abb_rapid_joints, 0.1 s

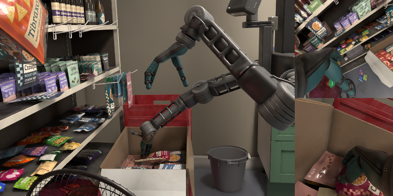R joints 72 22 -118 37 -115 65 -43, 674 -416 439, 24 -2 -97, -11 -99 0, 45, tips 15 17 124, 21 77 126, 4 76 125, -13 78 122. L joints 90 64 -48 109 78 -102 37, 499 332 980, 0 0 -100, -100 0 0, 96, tips 15 12 123, 21 -106 124, 4 -106 125, -13 -107 122. Torso joints 133. Base. Camera 475 1376 1159, 8 -97 -21, -100 -8 -5
T_ROB_R: MoveAbsJ [71.8,22.0,-118.5,36.7,-114.7,65.0,-43.2], vmax, fine, tool0;
T_ROB_R: g_MoveTo 44.8;
T_ROB_R: Set_thumb [15.3,16.9,124.3];
T_ROB_R: Set_index [20.7,77.0,125.7];
T_ROB_R: Set_middle [4.5,76.3,125.1];
T_ROB_R: Set_ring [-12.8,77.5,121.8];
T_ROB_L: MoveAbsJ [89.8,64.5,-47.9,108.6,77.9,-101.8,37.2], vmax, fine, tool0;
T_ROB_L: g_MoveTo 96.0;
T_ROB_L: Set_thumb [15.0,12.0,123.1];
T_ROB_L: Set_index [21.1,-105.6,124.2];
T_ROB_L: Set_middle [4.0,-106.2,125.3];
T_ROB_L: Set_ring [-12.6,-106.9,121.5];
Set_torso [133.3];
Set_base [0.0,0.0,0.0];

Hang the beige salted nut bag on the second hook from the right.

T_ROB_R: MoveAbsJ [71.2,21.0,-118.3,34.1,-115.1,63.5,-43.4], vmax, fine, tool0;
T_ROB_R: g_MoveTo 45.6;
T_ROB_R: Set_thumb [14.4,16.9,124.3];
T_ROB_R: Set_middle [4.8,77.1,125.6];
T_ROB_R: Set_ring [-12.8,77.8,121.9];
Set_base [0.0,0.1,0.0];
